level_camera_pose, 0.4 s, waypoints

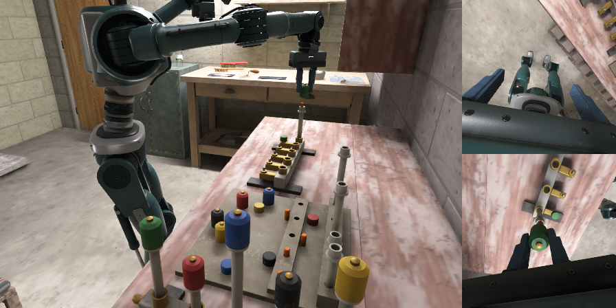R 250 217 1044, -1 100 0, -98 -1 -18, 29. L -89 69 1169, 0 100 0, 25 0 -97, 110. Base. Camera 458, 0 40 92, 100 0 0
R562554511499600500402499482029 L478517542500600500525500403110 B500500500

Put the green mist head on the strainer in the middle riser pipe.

R562559511500600499402500481001
